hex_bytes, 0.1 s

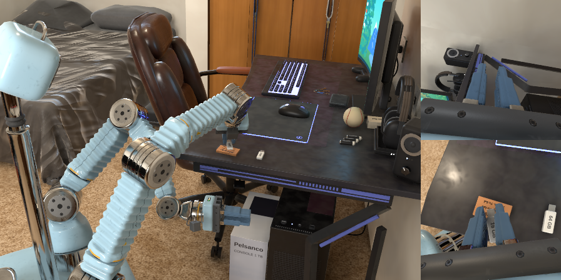R 62 656 1258, -4 82 57, 100 0 6, 17. L 105 787 1023, 98 0 -18, 0 100 0, 18. Camera 1473, 0 47 88, 100 0 0

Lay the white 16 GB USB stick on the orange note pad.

823806860800800800FFF800800800800800800CF3
